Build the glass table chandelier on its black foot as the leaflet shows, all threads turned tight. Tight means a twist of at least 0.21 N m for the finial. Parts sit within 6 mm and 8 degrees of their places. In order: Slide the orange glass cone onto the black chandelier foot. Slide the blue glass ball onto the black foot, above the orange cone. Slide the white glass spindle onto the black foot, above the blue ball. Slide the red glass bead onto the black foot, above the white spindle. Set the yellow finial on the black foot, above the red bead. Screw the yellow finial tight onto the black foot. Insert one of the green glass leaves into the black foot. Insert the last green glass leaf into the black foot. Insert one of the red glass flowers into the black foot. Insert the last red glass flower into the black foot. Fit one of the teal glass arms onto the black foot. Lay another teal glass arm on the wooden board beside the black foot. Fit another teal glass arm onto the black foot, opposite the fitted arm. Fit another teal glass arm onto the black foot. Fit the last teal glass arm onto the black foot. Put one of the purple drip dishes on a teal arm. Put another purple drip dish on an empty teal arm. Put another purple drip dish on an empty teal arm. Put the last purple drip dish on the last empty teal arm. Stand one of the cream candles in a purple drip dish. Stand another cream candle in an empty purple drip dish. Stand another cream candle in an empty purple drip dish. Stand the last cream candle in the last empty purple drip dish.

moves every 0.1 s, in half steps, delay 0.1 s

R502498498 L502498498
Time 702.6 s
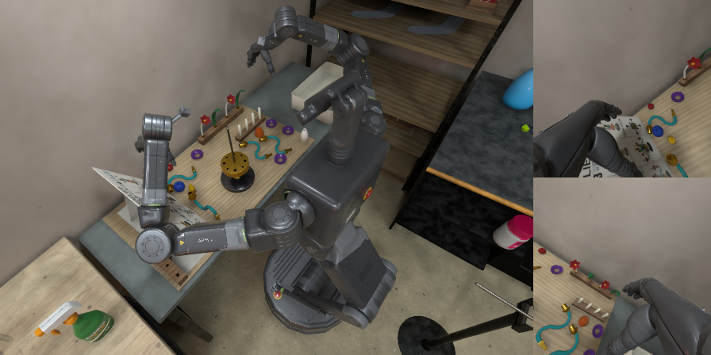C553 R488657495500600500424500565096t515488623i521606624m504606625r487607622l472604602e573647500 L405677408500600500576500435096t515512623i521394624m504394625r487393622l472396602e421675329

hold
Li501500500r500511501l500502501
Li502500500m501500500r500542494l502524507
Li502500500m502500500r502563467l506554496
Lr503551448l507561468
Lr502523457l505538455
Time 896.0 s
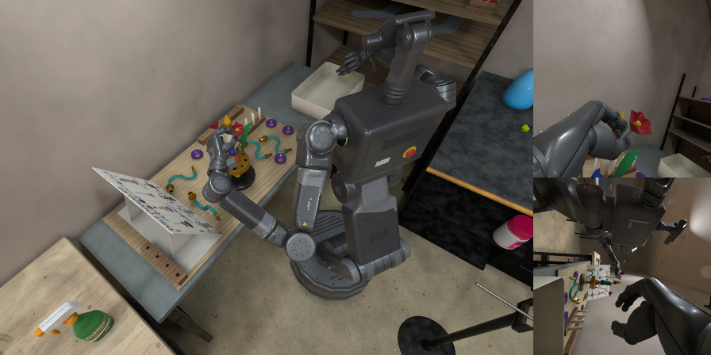C553 R577698548409540486496458409023t515528625i524565625m506565625r490541565l479539559e657689514 L467680426551529581565549442002t515461624i523445625m506444625r490457556l478458551e520714344

L511574511
L506542506e520508507
hold
hold
Lt501481492m500510495
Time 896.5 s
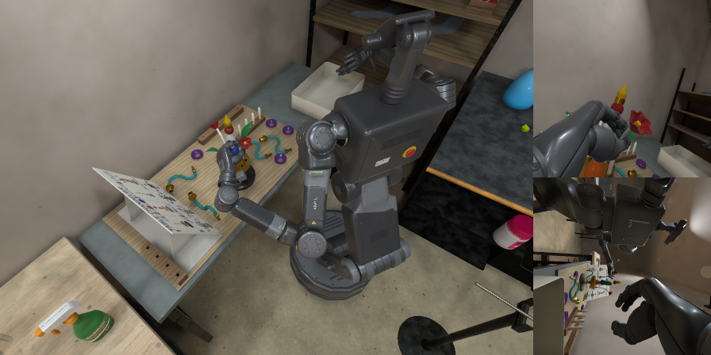C553 R577698548409540486496458409023t515528625i524565625m506565625r490541565l479539559e657689514 L469691427551529581565549442002t515461624i523445625m506444625r490457556l478458551e525717347

hold
hold
hold
L498500504
L496500504
hold
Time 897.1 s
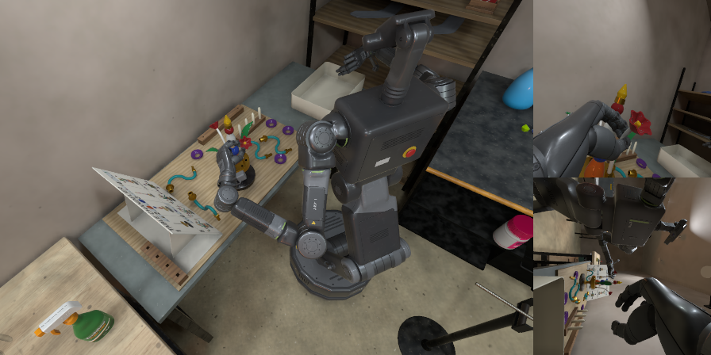C553 R577698548409540486496458409023t515528625i524565625m506565625r490541565l479539559e657689514 L468691427551529581565549442002t515461624i523445625m506444625r490457556l478458551e525717347

hold
hold
Lt500481493m499508497l501501502
hold
Lm500509496l501501502
Ll501501501
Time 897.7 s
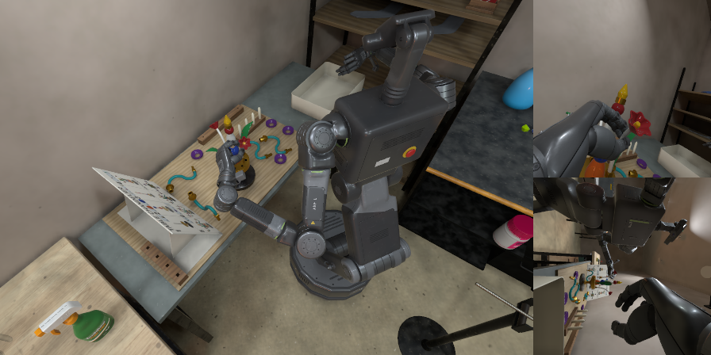C553 R577698548409540486496458409023t515528625i524565625m506565625r490541565l479539559e657689514 L468691427551529581565549442002t514461624i523445625m506443626r489457556l478459552e525717347

hold
Lt502481493l501501501
hold
hold
hold
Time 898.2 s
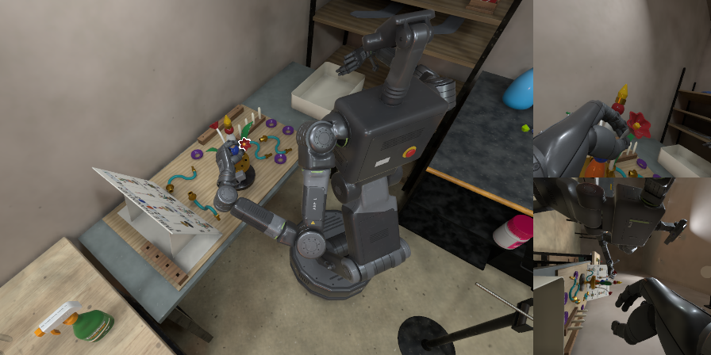C553 R577698548409540486496458409023t515528625i524565625m506565625r490541565l479539559e657689514 L468691427551529581565549442002t515461624i523446625m507443626r489457556l479461553e525717347

L504502504488496507500
L506506504477492515500
L506504504481494513500
hold
hold
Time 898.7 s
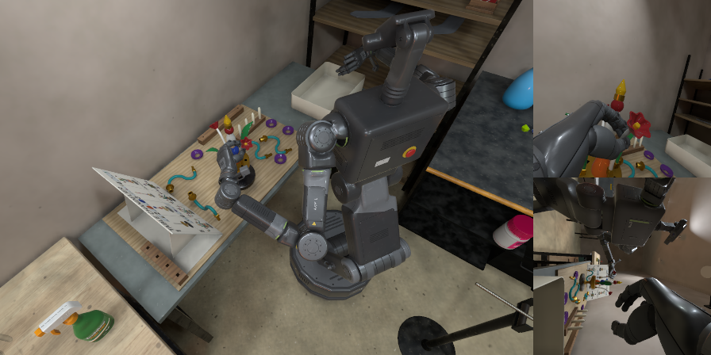C553 R577698548409540486496458409023t515528625i524565625m506565625r490541565l479539559e657689514 L469692428546541579563547439002t515461624i523446625m507443626r489457556l479461553e525714344

hold
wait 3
L498500502
L498504502498500502500
hold
L500504500
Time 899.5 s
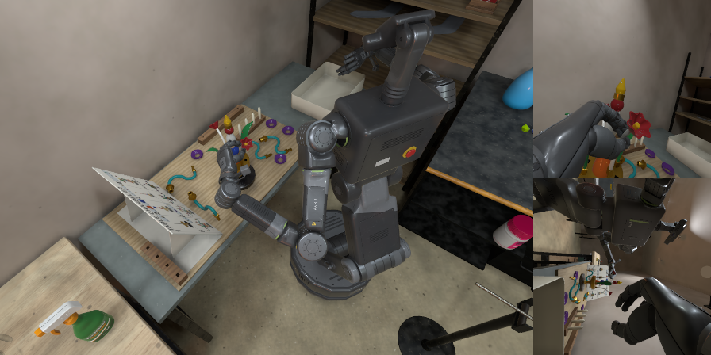C553 R577698548409540486496458409023t515528625i524565625m506565625r490541565l479539559e657689514 L468693428545542578563547438002t515461624i523446625m507443626r489457556l479461553e525714344

L500504500
L500504500
L500504502
L500506502
L500508502
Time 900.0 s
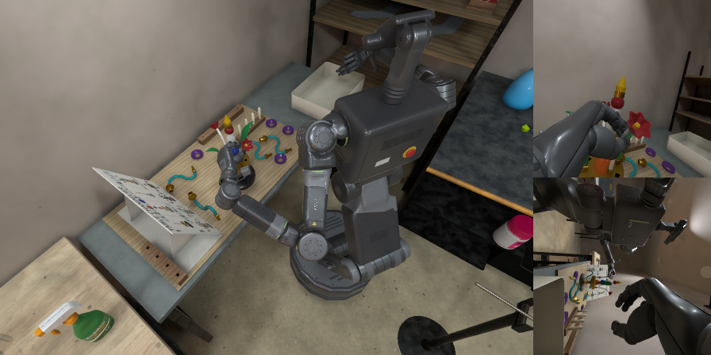C553 R577698548409540486496458409023t515528625i524565625m506565625r490541565l479539559e657689514 L468694428545542578563547438002t515461624i523446625m507443626r489457556l479461553e526714344

L500508502
L500508502
L500508500
hold
hold
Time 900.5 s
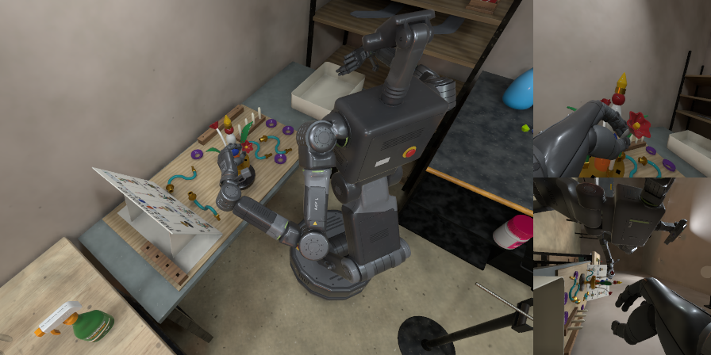C553 R577698548409540486496458409023t515528625i524565625m506565625r490541565l479539559e657689514 L468697428545542579563547438002t515461624i523446625m507443626r489457556l479461553e527715345

hold
L500506502
L500514502
L500516502
L498512502
hold
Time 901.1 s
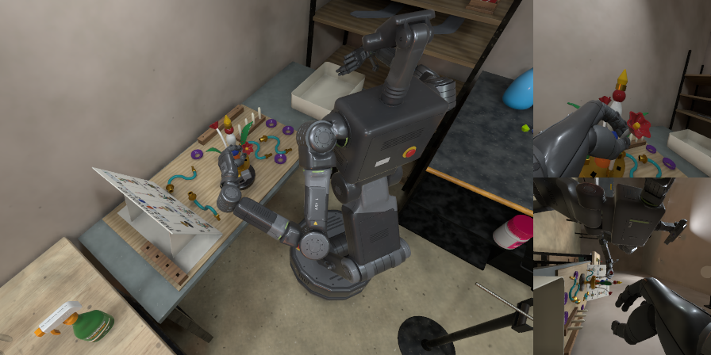C553 R577698548409540486496458409023t515528625i524565625m506565625r490541565l479539559e657689514 L468700428546542578563547438002t515461624i523446625m507443626r489457556l479461553e527716346

L500502500
hold
hold
hold
R477466487503512488500 Lt501486495i499506498m499507497l500501501
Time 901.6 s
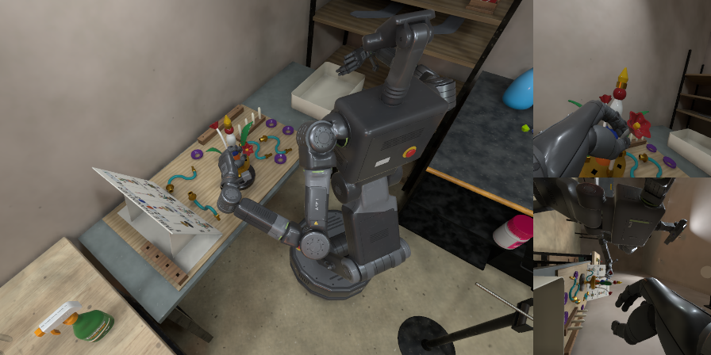C553 R577698548409540486496458409023t515528625i524565625m506565625r490541565l479539559e657689514 L468700428545542578563547438002t515461624i523446625m507443626r489457556l479461553e528716346

R453432472505524476500 L498498500t500495498i500502499m500503499
R442414463508528470500 Lt500501500i500499500m500499500l500499500
R442414463506530468500e528448509 L496496496t500501500m500499500l500499500
R440412465504530468500e511436519 L491490486t500501500i500498500m500498500
R440414465502530470500e497430524 L481484475t500502500i500498500m500498500l501500500
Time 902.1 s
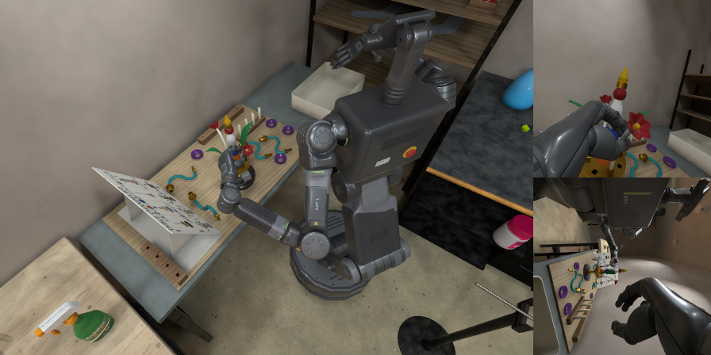C553 R565682541420560506468467411023t515528625i524565625m506565625r490541566l479539559e664679515 L468699427545542578563547438006t514463625i524444625m508441626r489457556l478460553e527715345

R440416465500530470500 L474476467t500506500i500494500m500495500r500501501l501500501
R440416465498530470500 L466470466t501511499i500489500m499491499r500501502l501501503
R438414467496530470500 L451456479t501509500r500502506l501500504
R438416469494530470500 L434446495r500501504
R438416469494530470500 L422436506t500502500r501503504l500499503e408466493
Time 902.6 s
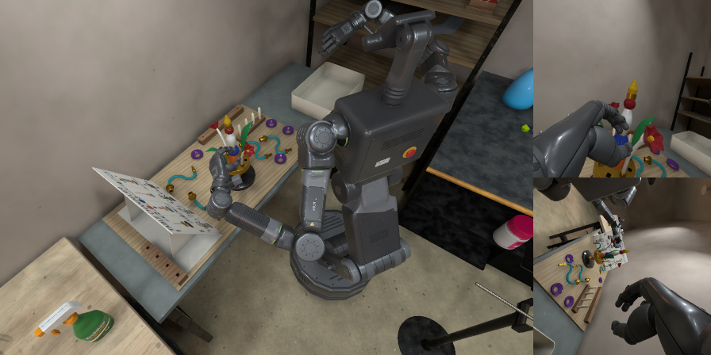C553 R550661532444579523438479424023t515528625i524565625m506565625r490541566l479539559e654658522 L459691419546542578563547438026t515474624i524433625m507432625r490459560l479461556e516711342

R439418471492530470500 L415436514502502500500r501502504l500500502e400462501
R447426473491526474500 L415450526506514506500e387468522
R457440478491522480500 L418474538509528510500r500500502l501500501e377476548
R477464489495514488500 L423502554509540518500r500499501e370474569
R494486500 L432530569507546524500r499499501e376466584
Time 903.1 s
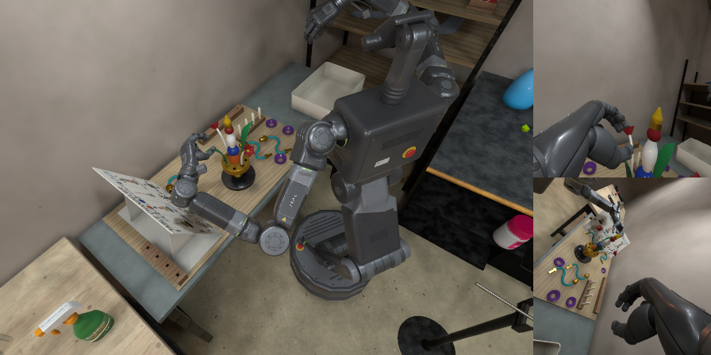C553 R537643525471591528419491442023t515528625i524565625m506565625r490541566l479539559e637637523 L435681426556542571548554431028t515475624i524432625m507431625r491461565l479461559e485703351

L444552575502548532500e383454590
L454562570498546538500r500500501e395442589
L459564552494540540500e414438582
L462564534492534540500e430438577
L465564522490530542500
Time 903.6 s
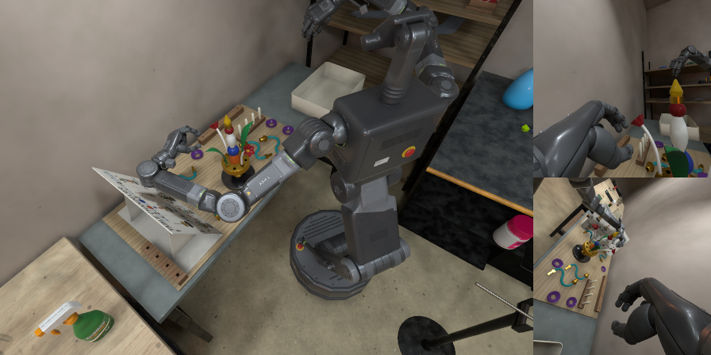C553 R537643526471592527419491443023t515528625i524565625m506565625r490541566l479539559e637637523 L423697441564562546499560420028t515475624i524432625m507431625r490460566l479461559e460689373

L465564516488526543500
L463564512486524545500
L462570508479522551500
L458578504475520559500
L456584498473516561500
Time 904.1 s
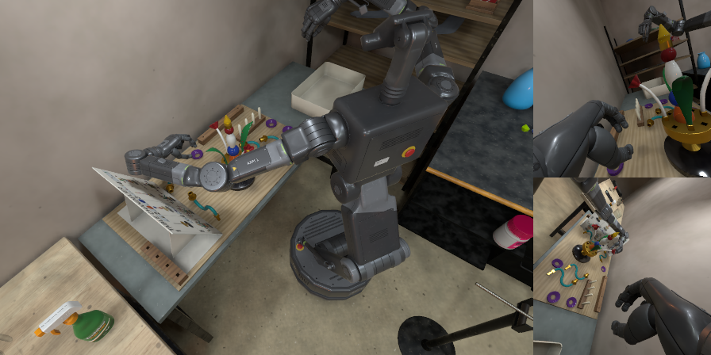C553 R537643525471592527419491442023t515528625i524565625m506565625r490541566l479539559e637637523 L411717442538590522459538417028t515475624i524432625m507431625r490460566l479461559e452680391

L456586492471512561500
L458580490473506553500
L463572488478500539500
L474548493487498523500
hold
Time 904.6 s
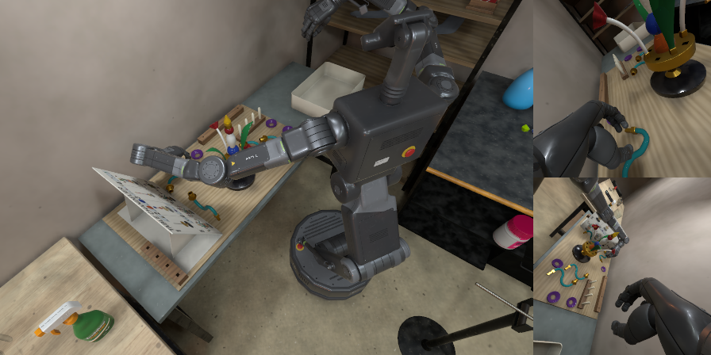C553 R537643525471592527419491442023t515528625i524565625m506565625r490541566l479539559e637637523 L400737439503600501447502415028t515475624i524432625m507431625r490460566l479461559e452682392

hold
R504498498 L504496498
hold
hold
hold
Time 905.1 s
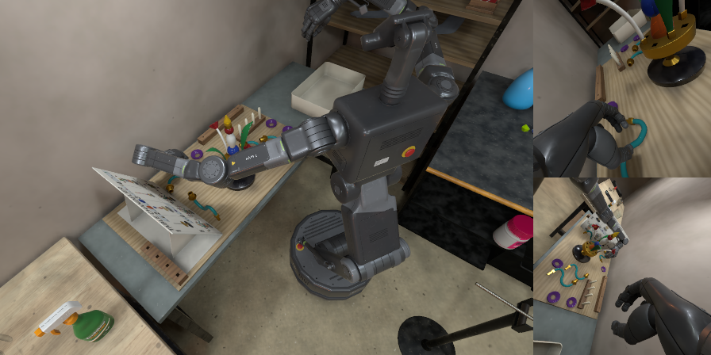C553 R537643525471592527419491442023t515528625i524565625m506565625r490541566l479539559e637637523 L399738439501600500448500415028t515475624i524432625m507431625r490460566l479461559e452682391

hold
hold
R506498500 L506496498
L508496498
hold
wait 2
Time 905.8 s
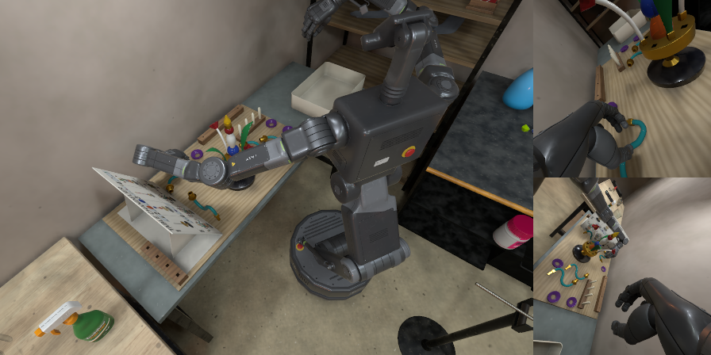C553 R537643526471592527419491442023t515528625i524565625m506565625r490541566l479539559e637637523 L399738439501600500448500415028t515475624i524432625m507431625r490460566l479461559e452682390

L502526496500500504500
L502554494
L502556496
L502536498
L502516500500500502500
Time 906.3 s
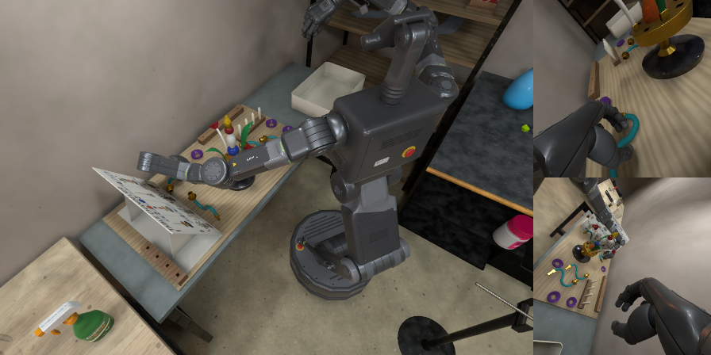C553 R537643526471592527419491442023t515528625i524565625m506565625r490541566l479539559e637637523 L399748438499600500448500415028t515475624i524432625m507431625r490460566l479461559e453685394

hold
hold
hold
L504496498
hold
hold
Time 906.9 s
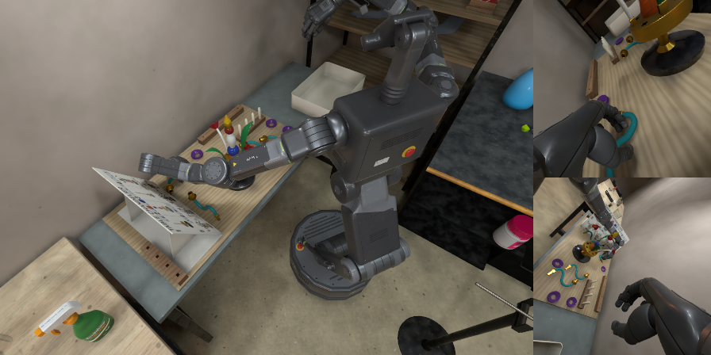C553 R537643526471592527419491442023t515528625i524565625m506565625r490541566l479539559e637637523 L399749438499600500448499415028t515475624i524432625m507431625r490460566l479461559e454686393

Lt500496500i500504500m500505500
R504498498 L502498498
Lt500496500i500504500m500505500
Lt500496500i500505500m500505500
Lm500505500
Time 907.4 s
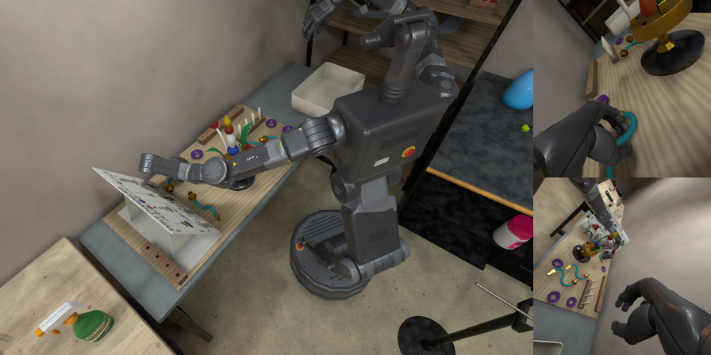C553 R537643526471592527419491442023t515528625i524565625m506565625r490541566l479539559e637637523 L399749438499600500448499415016t515469624i524438625m507438625r490460566l479461559e454686394

Lt500497500i500505500m500505500
Lt500496500i500505500m500505500
Li500505500m500505500
Lt500501500i500500499m500505500
Lt500493498i499503498m499503498
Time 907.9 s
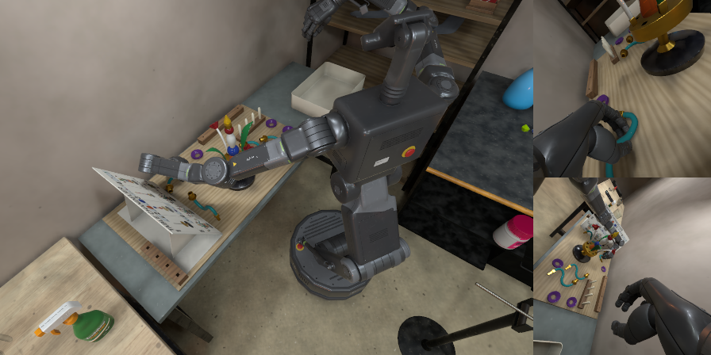C553 R537643526471592527419491442023t515528625i524565625m506565625r490541566l479539559e637637523 L399749438499600500448499415011t515468625i524442626m507444626r490460566l479461559e454686394

Lt502481494i498508497m499507496r500499498l500500498
Lt503471488i497513495m499511493r500500497
Lt503471487i497514495m499513493l500500497
Li498515495r500500497
Li498515494r500500497l501499498
Lt503473488r500500497l501499498
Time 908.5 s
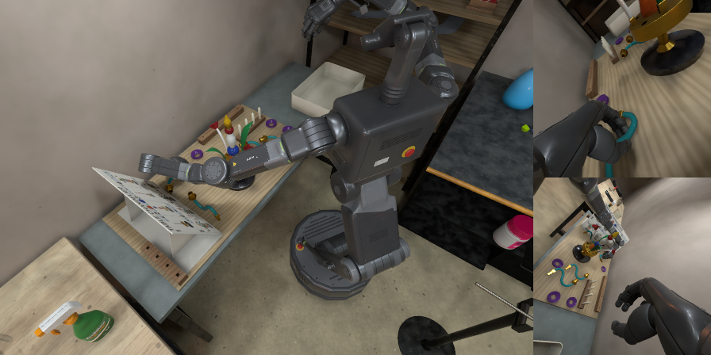C553 R537643525471592527419491442023t515528625i524565625m506565625r490541566l479539559e637637523 L399749438499600500448499415007t515465624i524443625m506444625r491460562l479460556e454686394

Lr500500497l500499498
L504494498
L504478498t503472488r500499497l500500498
L506458496
L517446485r499499498l500499498e499474442
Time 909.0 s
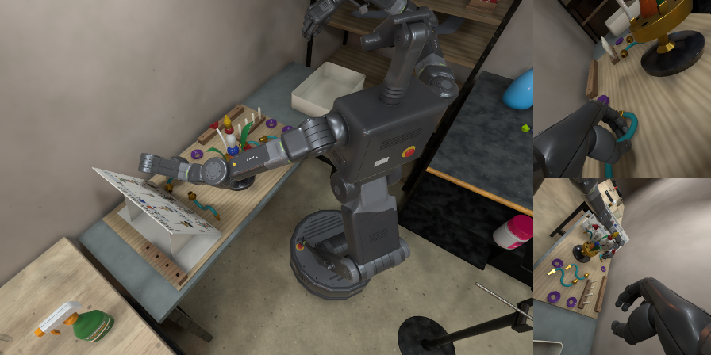C553 R537643526471592527419491442023t515528625i524565625m506565625r490541566l479539559e637637523 L399745438499600500448499415007t515466624i523443625m506444625r491459558l479459553e453685391

L533444472498498500500
L544444462490492495500
L550444463483484489500r500498499l500500499e510460430
L550444463473474483500e511474450
L554440457461462472500e508476462
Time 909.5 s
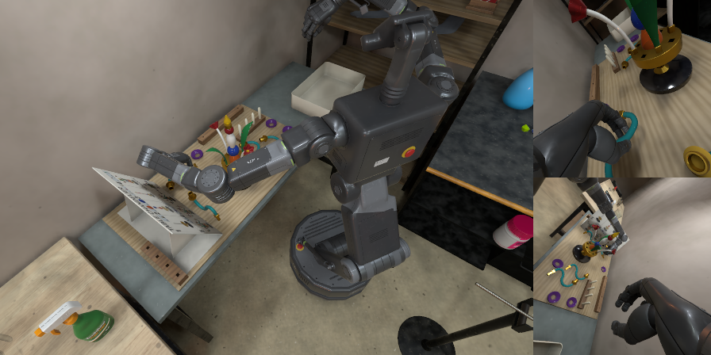C553 R538643525471592527419491442023t515528625i524565625m506565625r490541566l479539559e637637523 L408733431504600491454494411007t515466624i523443625m506444625r490458556l478458551e455675372

L556436455452454463500
L562438455450448457500
L564442455454448452500
L572448458459446448500
L576454462463448444500e518508471
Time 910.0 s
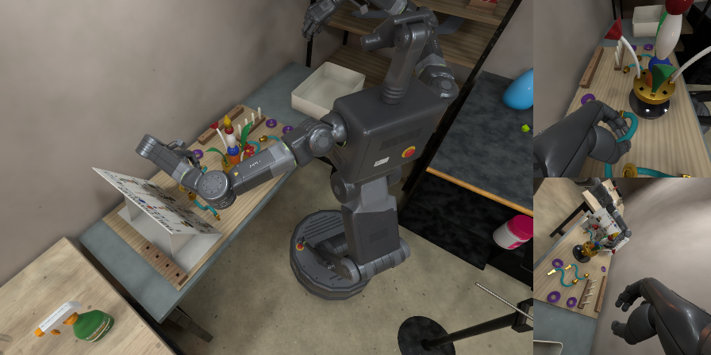C553 R538643525471592527419491442023t515528625i524565625m506565625r490541566l479539559e637637523 L424718418547581465486467407007t514466624i523443625m506444625r490457556l478459551e457674366

L584462466469448440500e524504457
L590466471475448437500e535512446
L593472475481448435500e551534439
L587478482487452439500
L568484493493460450500
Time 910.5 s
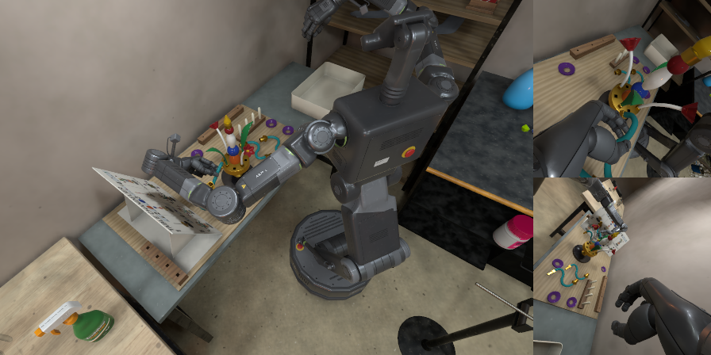C553 R537643525471592527419491442023t515528625i524565625m506565625r490541566l479539559e637637523 L448707411592535483505448415007t514466624i523443625m506444625r490457556l478459551e468680352

L546494510496472464500
L523510529499484480500
L508518536
L501512524
hold
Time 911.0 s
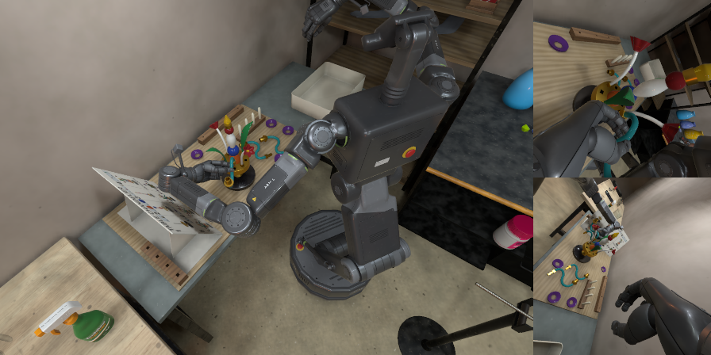C553 R537643525471592527419491442023t515528625i524565625m506565625r490541566l479539559e637637523 L456708417599514499507445417007t514465624i523443625m506444625r490457556l478459551e472685350

hold
L504498500
Ll501502502
hold
hold
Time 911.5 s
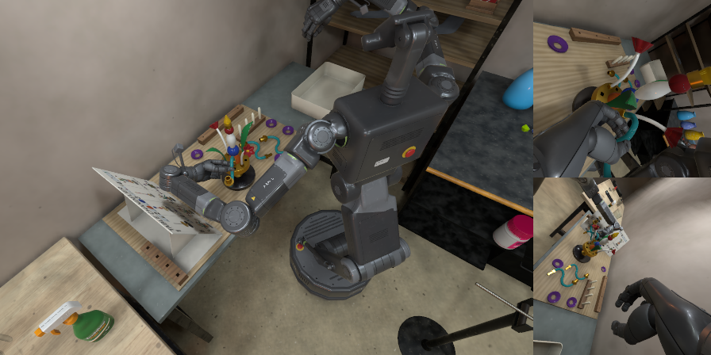C553 R538643525471592527419491442023t515528625i524565625m506565625r490541566l479539559e637637523 L457708417599514500508445417007t514465624i523443625m506444625r490457556l479460553e472685350

Ll502502502
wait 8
L500498502
hold
hold
hold
L500504502488496499500
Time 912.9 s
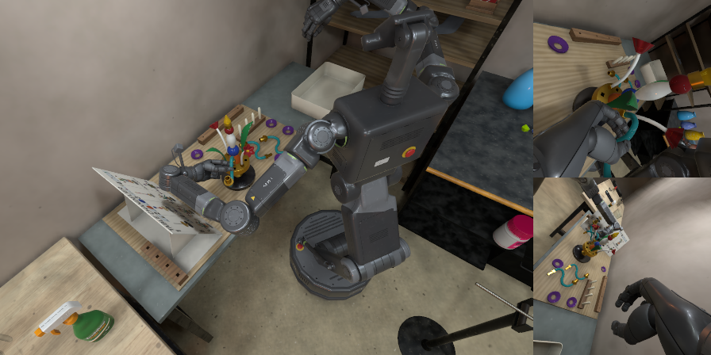C553 R538643525471592527419491442023t515528625i524565625m506565625r490541566l479539559e637637523 L456708417599514500508445417007t514465624i523443625m506444625r490457556l480462554e472685350

L500510502478494497500
L500508502482494497500
hold
hold
hold
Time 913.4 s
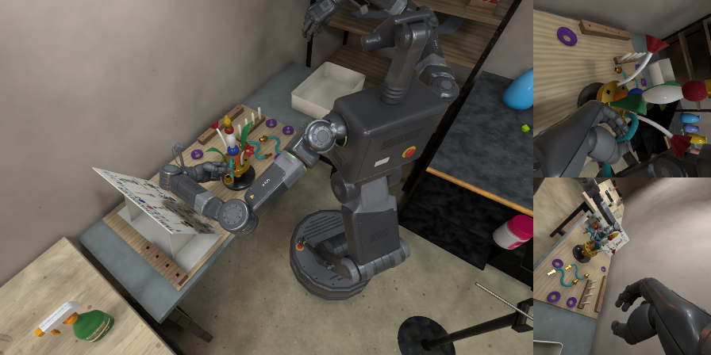C553 R538643525471592527419491442023t515528625i524565625m506565625r490541566l479539559e637637523 L456710417599513502509436423007t514465624i523443625m506444625r490457556l480462554e471683350

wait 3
L502498500500502502500
L502500500500504504500
hold
L504502502
L502502502
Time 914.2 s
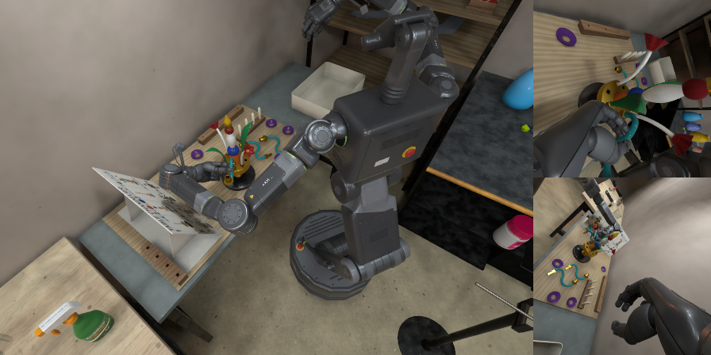C553 R538643525471592527419491442023t515528625i524565625m506565625r490541566l479539559e637637523 L456711417599514500509436423007t514465624i523443625m506444625r490457556l480462554e471683350

L502502500
L502504500
L502506500
L502506500
L502506500
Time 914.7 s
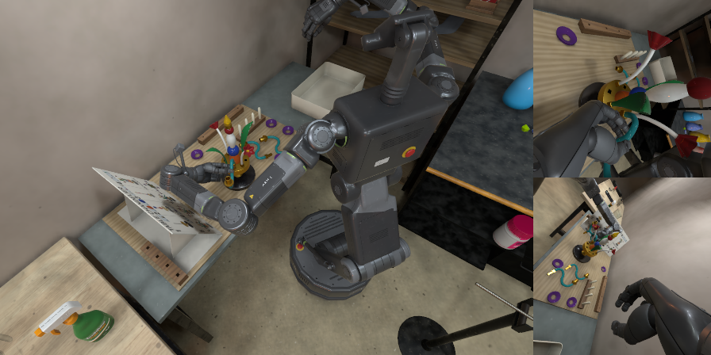C553 R538643525471592527419491442023t515528625i524565625m506565625r490541566l479539559e637637523 L456712417599514500509437423007t514465624i523443625m506443625r490457556l480462554e471683351

L502508500
L502506502
L502502502
hold
L502498500
hold
